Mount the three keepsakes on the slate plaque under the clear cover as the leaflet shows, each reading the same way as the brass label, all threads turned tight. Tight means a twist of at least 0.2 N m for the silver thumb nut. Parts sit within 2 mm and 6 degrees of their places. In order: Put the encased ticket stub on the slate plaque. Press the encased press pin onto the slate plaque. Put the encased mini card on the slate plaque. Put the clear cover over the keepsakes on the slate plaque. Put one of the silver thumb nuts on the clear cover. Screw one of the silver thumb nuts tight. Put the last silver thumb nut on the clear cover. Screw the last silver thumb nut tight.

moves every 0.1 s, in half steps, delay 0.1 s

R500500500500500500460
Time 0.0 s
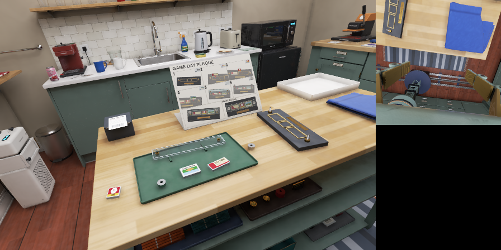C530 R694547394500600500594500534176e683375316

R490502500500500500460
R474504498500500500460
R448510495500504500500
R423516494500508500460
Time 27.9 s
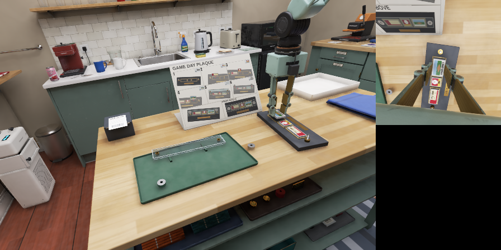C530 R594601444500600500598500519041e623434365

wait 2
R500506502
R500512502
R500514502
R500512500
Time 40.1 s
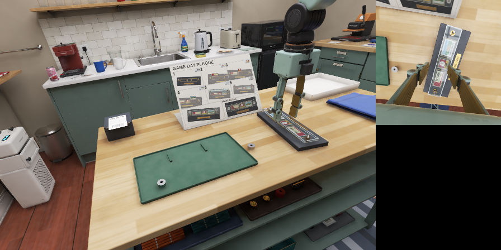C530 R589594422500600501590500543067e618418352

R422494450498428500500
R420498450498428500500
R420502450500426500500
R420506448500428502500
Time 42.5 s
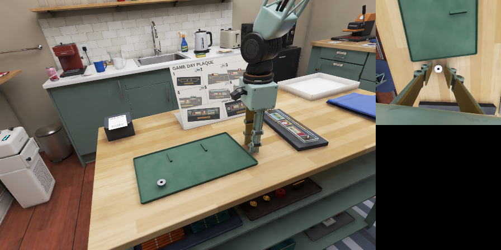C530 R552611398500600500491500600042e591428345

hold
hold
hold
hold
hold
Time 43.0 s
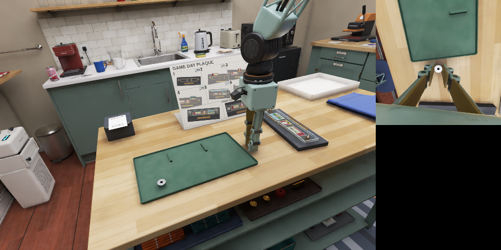C530 R552611398500600500491500600025e591428345

hold
hold
R500486500
R502470499500496500500
R509448498500482500500
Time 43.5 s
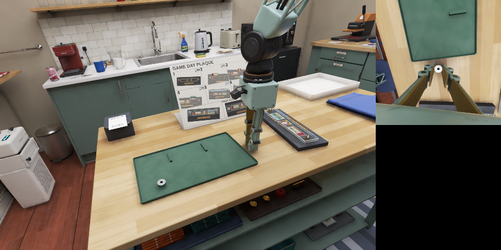C530 R553607398500600500490500599025e592426343

R518438500500464500500
R537436499498448500500
R556442499499440498500
R572458499499436498500
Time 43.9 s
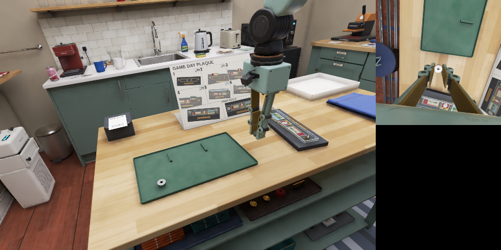C530 R560594398499600501455499589025e600415339

R581472497499436498500
R585486498499436498500
R585494496499434498500
R587500497499434498500
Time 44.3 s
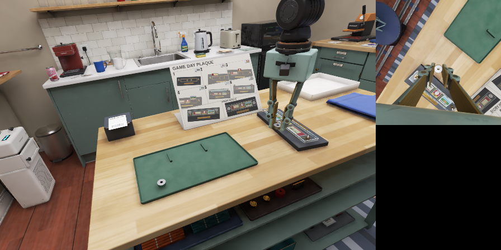C530 R579590397499600501417499556025e612407339

R587504499499436498500
R583506498499438496500
R575512498499442496500
R559518496499458496500
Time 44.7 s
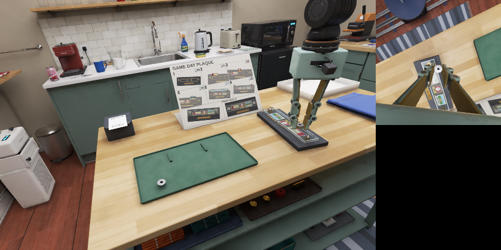C530 R597591397499600500401499511025e622405342

R542524498500474498500
R521526499500486498500
R506520499
R500510500
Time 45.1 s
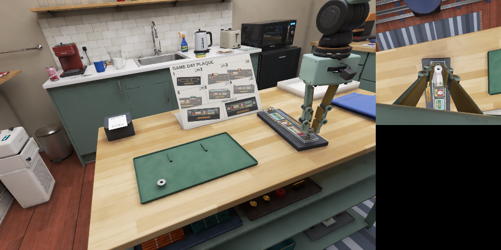C530 R603597396500600500400500498025e624408346

hold
hold
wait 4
R500502500
R500506498
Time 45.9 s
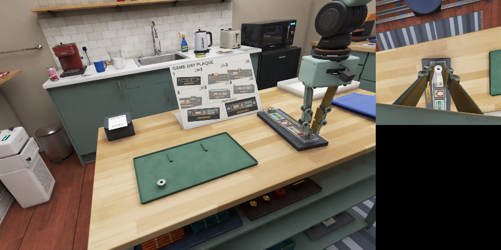C530 R603597396500600500400500498025e624408346

R500508498
R500506500
R500506500
R500508500
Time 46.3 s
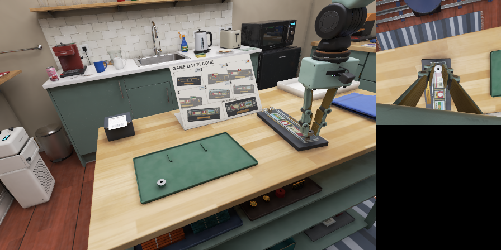C530 R603598396500600500400500498025e624409347

R500508500
R500508500
hold
hold
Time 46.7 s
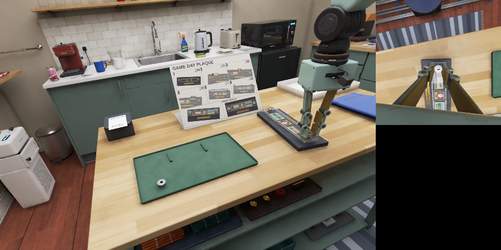C530 R603600396500600500400500498024e623410347

hold
R500502500500536500500
R500502500500570500500
R500502500500580500500
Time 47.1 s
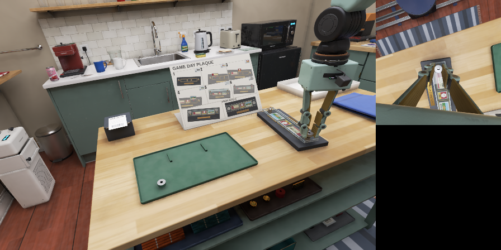C530 R603600396500600500403500524024e623410347

R500502500500582500500
R500502500500582500500
R500502500500582500500
R500502500500582500500
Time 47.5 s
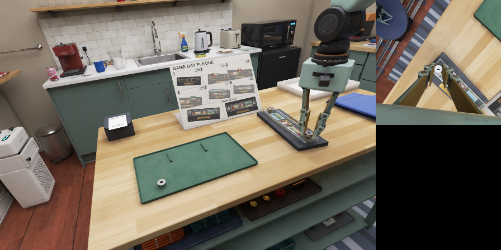C530 R603600396500600500436500577024e623410347

R500502502500582500500
R500502502500582500500
R500502502500582500500
R500502502500582500500
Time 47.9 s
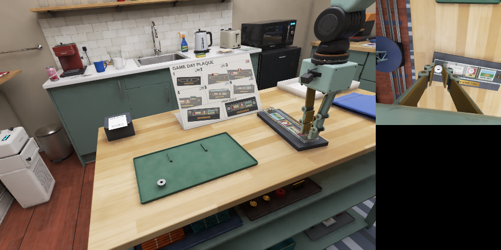C530 R603600396500600500493500600024e623410348

R501502502500582500500
R502502500500582500500
R502502500500580500500
R502502500500580500500
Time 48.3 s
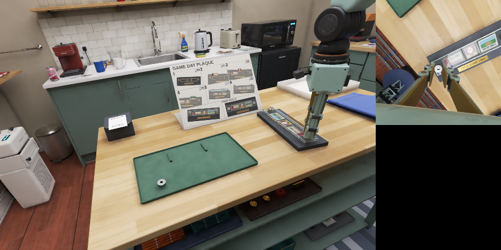C530 R603600396500600500553500585024e623410348

R502502500500582500500
R502502500500582500500
R502502500500582500500
R502502500500582500500
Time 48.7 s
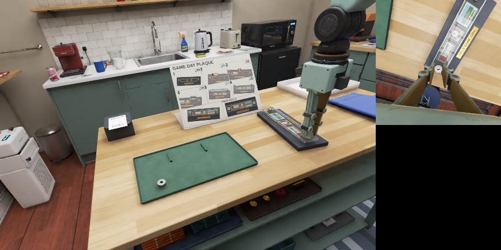C530 R603600396500600500593500537024e624410348

R502502500500582500500
R502502500500580500500
R502502500500580500500
R502502500500582500500
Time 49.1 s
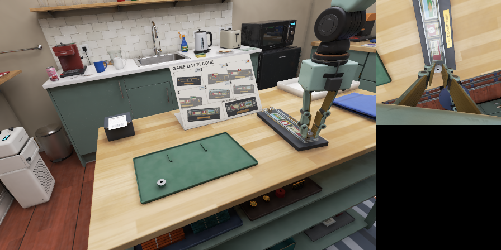C530 R603600396500600500597500476024e624410348

R502502500500582500500
R502502500500582500500
R502502500500582500500
R502502500500582500500
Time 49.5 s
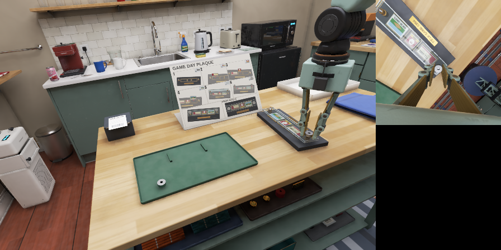C530 R603600396500600500564500423024e623410348

R502502500500580500500
R502502500500580500500
R500502500500582500500
R500502500500582500500
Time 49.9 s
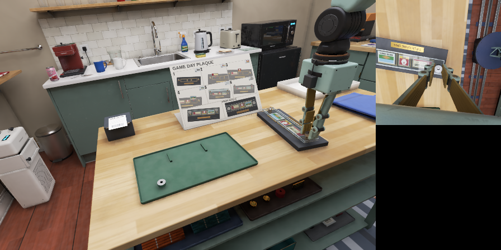C530 R603600396500600500507500400024e624410348

R500502500500582500500
R500502500500582500500
R500502500500582500500
R500502500500580500500
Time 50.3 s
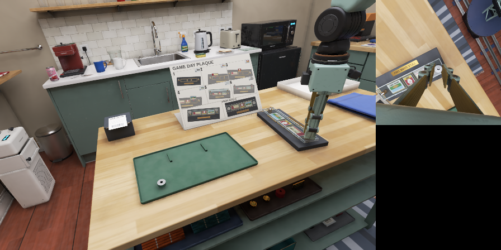C530 R603600396500600500446500416024e623410348

R500502500500574500500
R500502500500546500500
R500502500500516500500
hold
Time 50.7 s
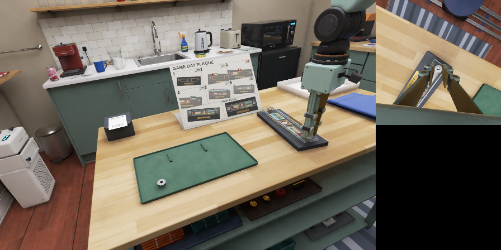C530 R603600396500600500420500440024e623410348

hold
R500502500500496500511
R500502500500486500500
R500502500500460500500
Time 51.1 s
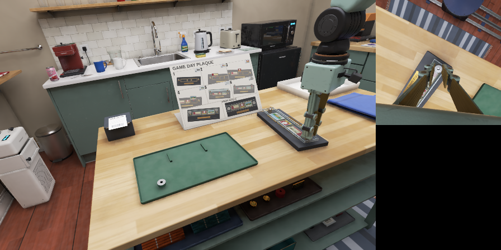C530 R603600396500600500423500437030e623410348

R500500500500432500500
R500498500500420500500
R500500500500420500500
R500500500500420500500
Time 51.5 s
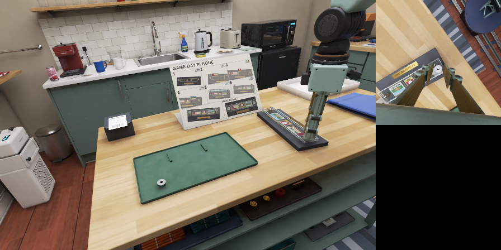C530 R603600396500600500469500405035e623410348

R500500500500420500500
R500498500500420500500
R500500500500420500500
R500500500500420500500
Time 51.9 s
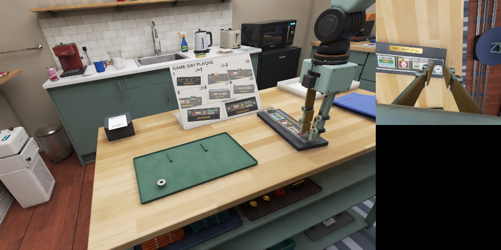C530 R603600396500600500530500405035e623410348

R500500500500420500500
R500500500500420500500
R500500500500420500500
R500500502500420500500
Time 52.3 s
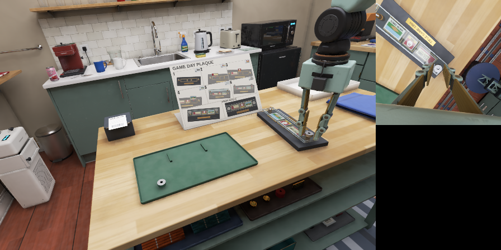C530 R603600396500600500581500441035e623410348

R500500502500420500500
R500500500500420500500
R500500500500420500500
R500498500500420500500
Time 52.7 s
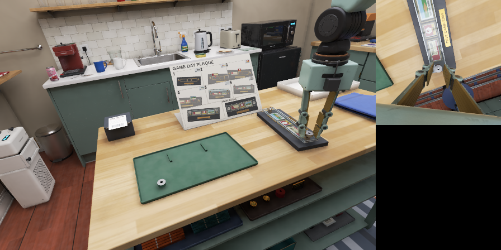C530 R603600396500600500600500499035e623410348

R502498500500420500500
R502500500500420500500
R500502500500420500500
R500500500500420500500
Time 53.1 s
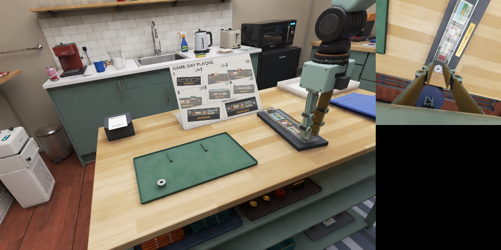C530 R603600396500600500582500558035e624410348

R500498500500420498500
R500500500500420498500
R498500500500422500500
R500500500500422500500
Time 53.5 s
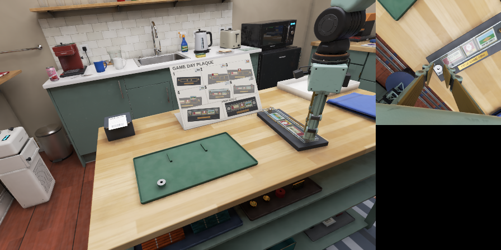C530 R603600396500600500533500594035e623410348

R500500500500420500500
R500500500500420500500
R500500500500420500500
R500498500500420500500
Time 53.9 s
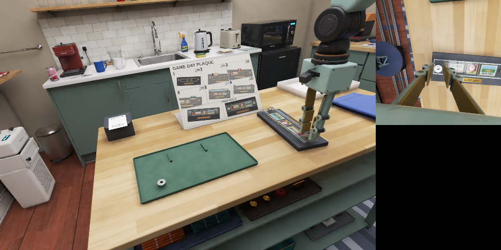C530 R603600396500600500471500596035e623410348

R500500500500420500500
R500500500500420500500
R500500500500420500500
R500500500500420500500
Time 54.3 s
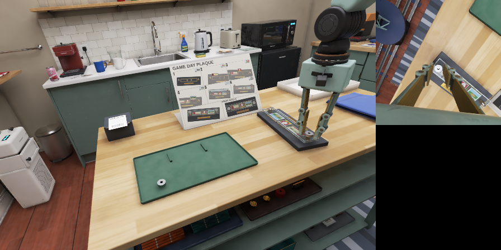C530 R603600396500600500421500561035e623410347

R500500500500420500500
R500500500500420500500
R500500500500426500500
R500500500500456500500
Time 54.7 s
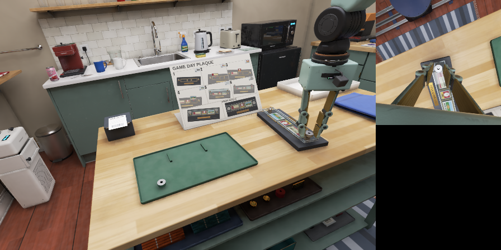C530 R603600396500600500400500504035e623410347

R500500500500486500500
hold
hold
R500500500500506500480
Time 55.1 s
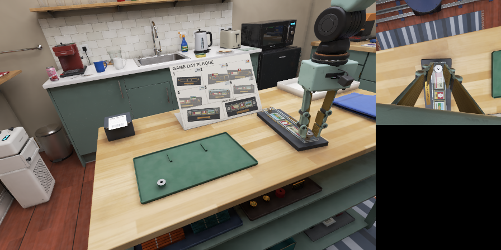C530 R603600396500600500400500498035e623410347

R500500500500514500500
R500500500500540500500
R500500500500566500500
R500500500500578500500
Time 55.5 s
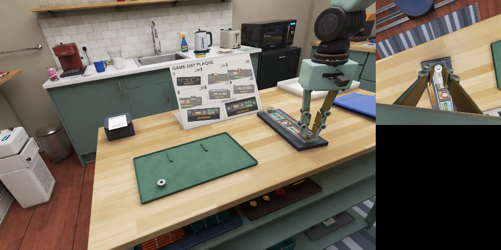C530 R603600396500600500404500527024e623410347

R500500500500582500500
R500500500500582500500
R500500500500580500500
R500500500500580500500
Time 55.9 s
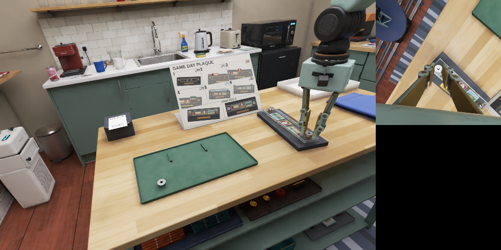C530 R603600396500600500439500579024e623410347

R500500500500580500500
R500500500500580500500
R500500500500580500500
R500500500500580500500
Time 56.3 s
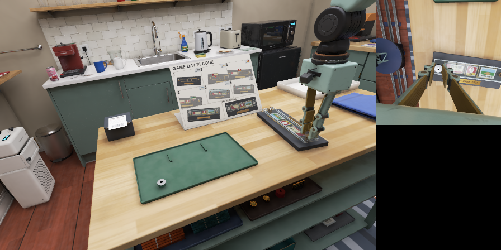C530 R603600396500600500496500600024e623410347

R500500500500580500500
R500500500500580500500
R500500500500580500500
R500500500500580500500
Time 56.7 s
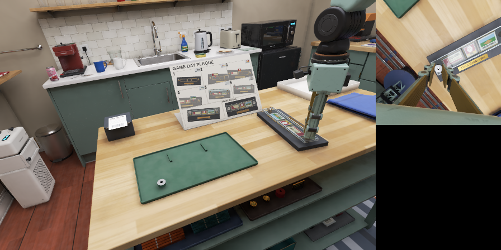C530 R603600396500600500555500583024e623410347

R500500500500580500500
R500500500500580500500
R500500500500580500500
R500500500500580500500
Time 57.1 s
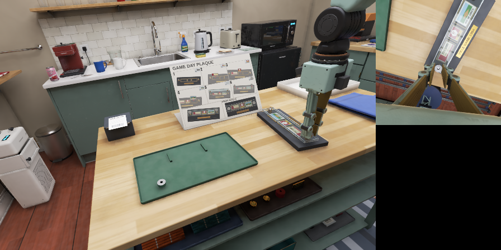C530 R603600396500600500594500535024e623410348

R500500500500580500500
R500500500500580500500
R500500500500580500500
R502500500500580500500
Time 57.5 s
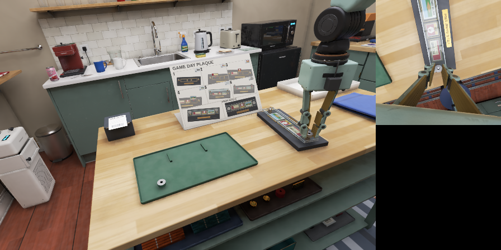C530 R603600396500600500596500474024e623410348

R502500500500580500500
R500500500500580500500
R500500500500580500500
R500500500500580500500
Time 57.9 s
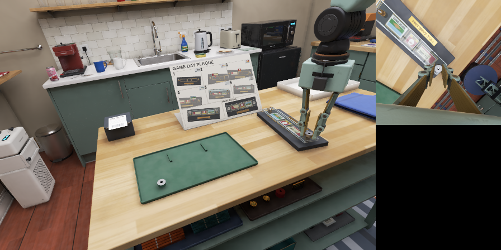C530 R603600396500600500563500422024e624410348

R502500500500580500500
R502500500500580500500
R502500500500580500500
R500500500500580498500
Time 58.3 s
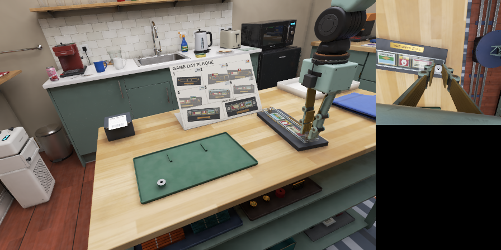C530 R603600396500600500505500400024e624410348

R500500500500580500500
R500500500500580500500
R502500500500580500500
R502500500500580500500
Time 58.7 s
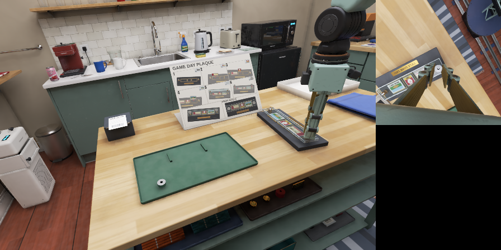C530 R603600396500600500446500416024e623410348

R502500500500574500500
R500500500500546500500
hold
hold
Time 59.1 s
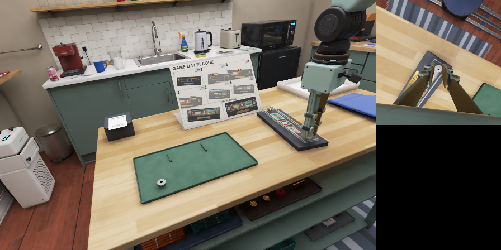C530 R603600396499600500420500440024e624410348

hold
R502500500500496500511
R500500500500486500500
R500500500500460498500
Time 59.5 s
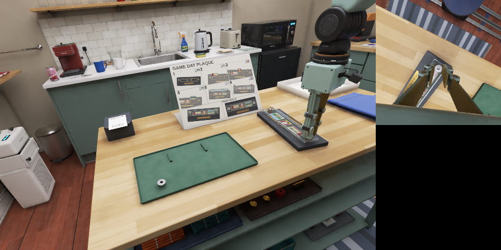C530 R603600396499600500423500436034e624410348

R500500500500432498500
R500500500500420500500
R500500500500420500500
R500500500500420500500
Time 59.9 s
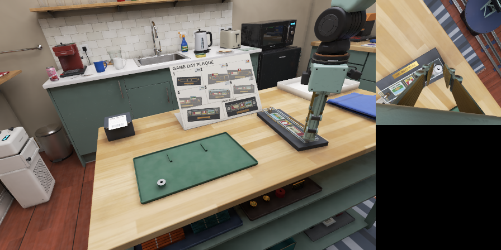C530 R603600396500600500469500405035e623410348

R500500500500420500500
R500500500500420500500
R500500500500420500500
R500500500500420500500
